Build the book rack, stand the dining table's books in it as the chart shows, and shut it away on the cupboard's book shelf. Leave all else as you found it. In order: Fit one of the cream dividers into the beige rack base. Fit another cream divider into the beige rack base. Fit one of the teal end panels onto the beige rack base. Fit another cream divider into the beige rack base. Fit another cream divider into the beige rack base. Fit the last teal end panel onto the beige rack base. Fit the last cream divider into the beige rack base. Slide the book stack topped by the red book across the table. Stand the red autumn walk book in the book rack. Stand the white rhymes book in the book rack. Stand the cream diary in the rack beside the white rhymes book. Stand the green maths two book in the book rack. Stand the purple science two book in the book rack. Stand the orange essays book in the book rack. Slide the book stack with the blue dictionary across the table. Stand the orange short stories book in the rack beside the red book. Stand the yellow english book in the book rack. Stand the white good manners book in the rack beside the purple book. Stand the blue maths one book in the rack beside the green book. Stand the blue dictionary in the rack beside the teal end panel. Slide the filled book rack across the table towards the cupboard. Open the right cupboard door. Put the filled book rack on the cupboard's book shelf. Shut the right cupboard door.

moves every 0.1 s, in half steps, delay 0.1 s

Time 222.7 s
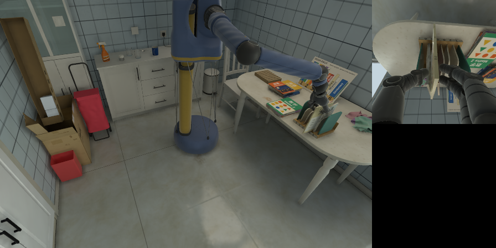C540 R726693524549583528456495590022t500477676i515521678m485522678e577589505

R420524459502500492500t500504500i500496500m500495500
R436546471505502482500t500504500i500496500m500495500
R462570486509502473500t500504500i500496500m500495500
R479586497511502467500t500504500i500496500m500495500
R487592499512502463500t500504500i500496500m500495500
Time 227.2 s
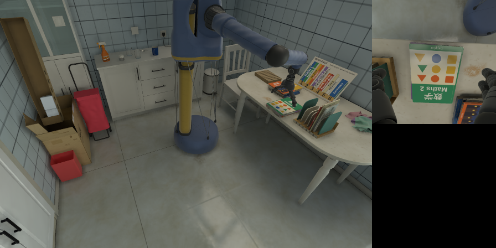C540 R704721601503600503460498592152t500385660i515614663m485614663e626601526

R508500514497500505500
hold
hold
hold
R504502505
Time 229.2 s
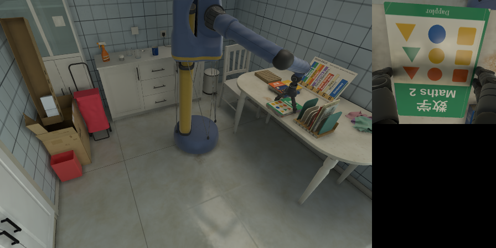C540 R718743609500600500460500592152t500397670i515601672m485601672e645613543

Rt500502500i500497501m500497501
Rt500504502i500496502m500495502
R497498501500498500500m500496502e503496502
R486496501500490500500t500506503i500495502m500495502
R471496502500482500500
R453496501500472500500i500496502
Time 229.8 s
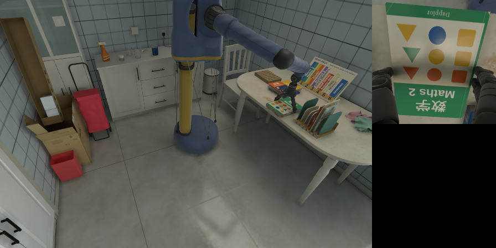C540 R717743609500600500456500590152t500396670i515600672m485600673e645612543

R444496501500466500500
R444498501500462500500
R449498501500462500500
R464498503499462502500
R480498503499462502500
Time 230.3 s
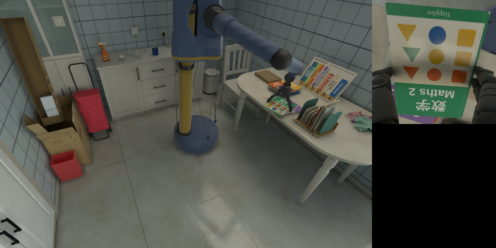C540 R704743609500600500431500572152t500397670i515600672m485600672e639610537

R489498503500462500500e503490499
R492498502500462500500
R493496501500462500500
R495498502500462500500
R495498502500462500500
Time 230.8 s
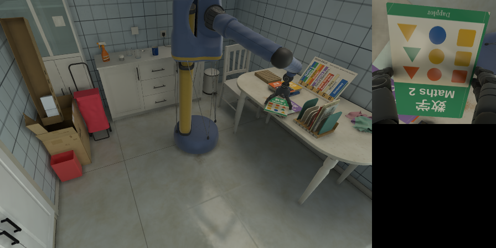C540 R702743609500600500411500545152t500397670i515600672m485600672e638608536

R494498503500462500500
R494498503500462500500
R494498503500462500500
R496498503500462500500
R496498503500462500500
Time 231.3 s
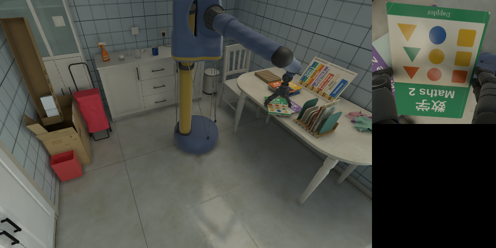C540 R701743609500600500401500516152t500397670i515600672m485600672e639607536

R496498503500462500500e507490504
R496498503499462502500
R496496503500462500500
R495498502500462500500
R495498502500462500500
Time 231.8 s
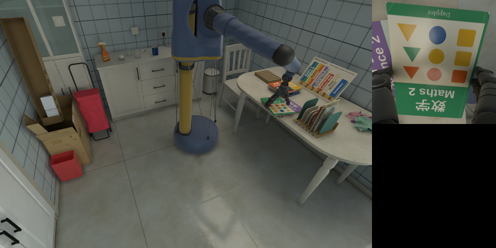C540 R700743609500600500402500478152t500397670i515600672m485600672e640604537

R498498503500462500500
R498498503500462500500
R496498503499462502500
R496498503499460502500
R496498503500462500500e507490504
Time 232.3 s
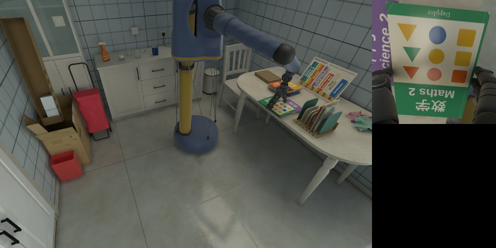C540 R700743610500600500415500447152t500397669i515600672m485600672e640603537

R495498504500464500500
R494498503498468499500
R496498503498478499500
R499498502499488502500
R499498502t500507504i500497502m500497502
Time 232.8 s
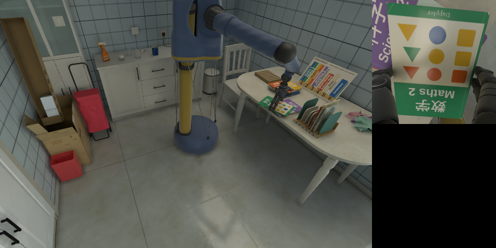C540 R699743610501600500432500427152t500397669i515600672m485600672e641600537

R498498503500498500500
hold
hold
R496498503499484502500
R496498503499468502500
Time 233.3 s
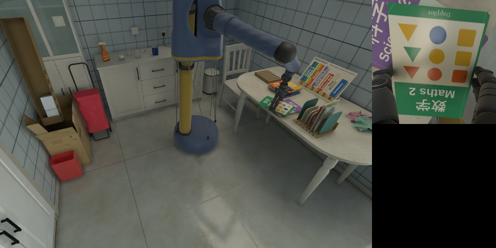C540 R699742610500600500433500426152t500397670i515601672m485601672e641600537

R496498503500462500500
R495498502498462499500
R495498502498462499500
R496498503499462502500
R498498503499466502500
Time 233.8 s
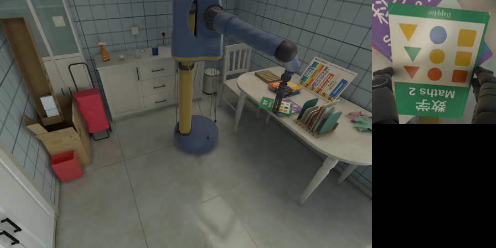C540 R698742610500600500461500408152t500398670i515602672m485601672e642599537

R499498502500472500500
R497498501500480500500e503494502
R497498501500486500500
R499498502498492499500
R499500502498494499500
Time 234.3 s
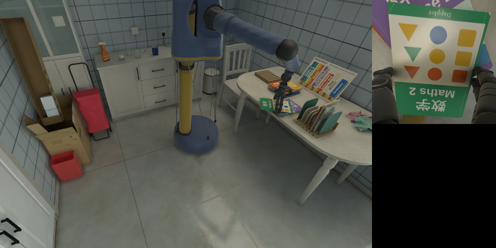C540 R698742610500600500480500402152t500398670i515602672m485601672e643597538

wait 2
R497498501500500500500t500504502i500496502m500497501
Rt500501501i500499501m500499501
Rt500499499i500501499m500501499
Rt500498498i500502498m500502498
R499498502t500497497i500504497m500504497
Rt500496497i500505497m500505497
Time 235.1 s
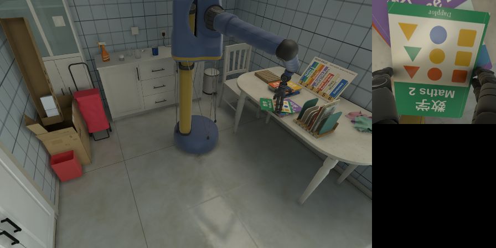C540 R698743610500600499481500402152t500396669i515602671m485602672e643597538

Rt500490492i500511492m500511492
Rt500492494i500508493m500509493
Rm500506495
Ri500501498m500502498
R497490501t500505504i500497502m500497502
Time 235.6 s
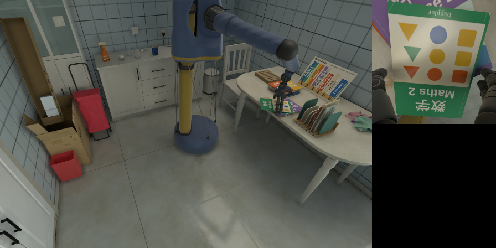C540 R698743610500600500481500402152t500386662i515613663m485613663e643597538

R491460500503502499500t500513510i500488509m500488509
R483430497505504496500t500513509i500488509
R468436491514508487500t500512509i500488509m500487509
R452464487521512482500t500511507i500488508m500486508
R444482482526516478500t500512505i500487506m500487506
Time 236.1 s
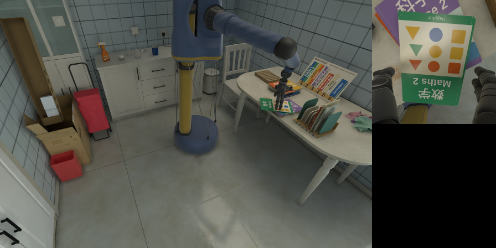C540 R695732609504600504479505402152t500399672i515601672m485601672e634593530

R443486484526516478500t500512503i500486504m500488504
R442486485529516477500t500507500i500488501m500490501e350504432
R442486485529516477500t500501500i500488500m500487500
R440486484527516476500t500499500i500489500m500489500
R440488484527516476500t500507500i500489500m500488500
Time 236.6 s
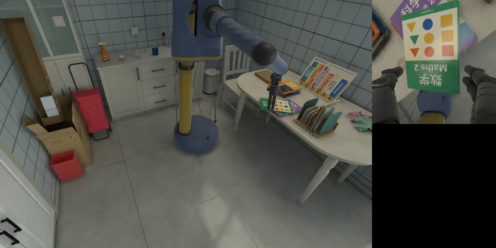C540 R682729605525594525468532411144t500414677i515580678m485581678e598594512

R441488483529516477500t500511500i500489500m500488500
R441488483529516477500t500511500i500489500m500488500
R442488485527516476500t500509500i500489500m500488500
R442490485527516476500t500509500i500488500m500488500
R449490485523514479500t500509499i500488500m500488500
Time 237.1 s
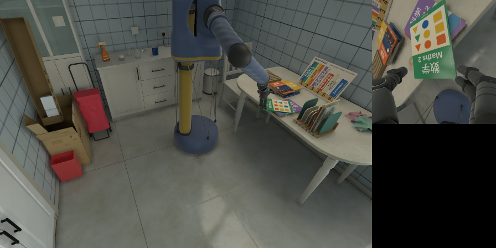C540 R667725601546579540465558426113t500426677i515562678m485562678e565592504

R459492488520512481500t500509499i500488500m500488500
R470494492515508486500t500510500i500488500m500488500
R477496496510506490500t500510500i500488500m500488500
R488496498506504494500t500511500i500488500m500488500
R493498501t500510500i500488500m500488500
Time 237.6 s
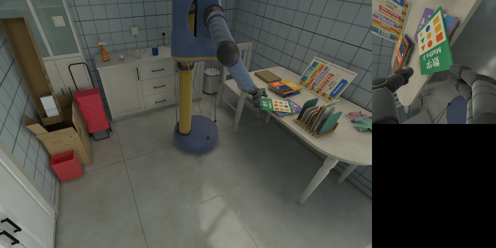C540 R658723598560565546468573440080t500441677i515544678m485543678e552590503

Rt500512500i500488500m500489500
R496498503t500512500i500494500m500495500
Rt500512500i500496500m500496500
Rt500512500i500498500
Rt500501500
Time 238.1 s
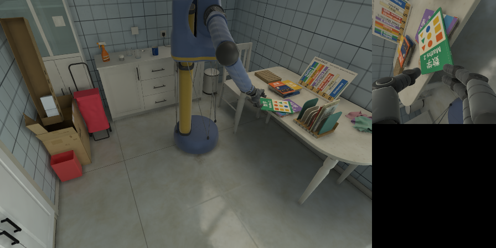C540 R657723598561564547468574441048t500459677i515530678m485530678e551590503

R499502502504502497500t500504499i500495499m500495499
R494514503513508489500t500501500i500499500m500499500
R486526504520514481500t500505500i500501500m500501500
R485532503523518479500t500504500i500502500
R485532503524518477500i500499500m500499500
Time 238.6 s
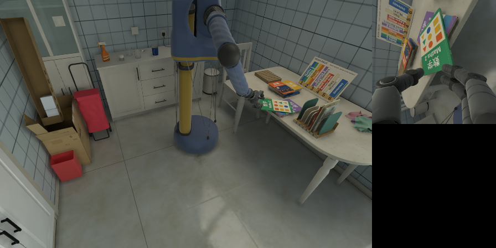C540 R657725598566558548469579447039t500465676i515527678m485527678e555593503

R485530503525518475500t500507498i500494498m500494498e576576515
R484530505525518475500t500502500i500501500m500501500
R487530507524520477500
R487532507524520477500t500498501i500503501
R493530508524520477500
